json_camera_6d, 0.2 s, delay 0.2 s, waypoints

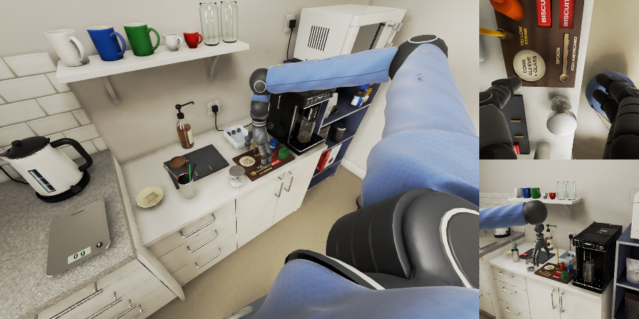R 82 -20 921, 1 72 69, 52 58 -62, 124, tips 0 -75 177, 15 71 178, -15 71 178. Base. Head -34 44. Camera 744, 0 -72 -69
{"arm": {"position": [0.082, -0.020, 0.921], "rotation": [0.852, -0.365, 0.376, 0.524, 0.584, -0.620], "gripper": 0.124, "thumb": [0.000, -0.075, 0.177], "index": [0.015, 0.071, 0.178], "middle": [-0.015, 0.071, 0.178]}, "base": [0.000, 0.000, 0.000], "head": [-0.601, 0.760]}

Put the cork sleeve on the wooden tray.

{"arm": {"position": [-0.028, -0.041, 0.929], "rotation": [0.840, -0.381, 0.386, 0.543, 0.575, -0.612], "gripper": 0.103, "thumb": [0.000, -0.063, 0.177], "index": [0.015, 0.060, 0.178], "middle": [-0.015, 0.060, 0.178]}, "base": [0.000, 0.000, 0.000], "head": [-0.584, 0.754]}
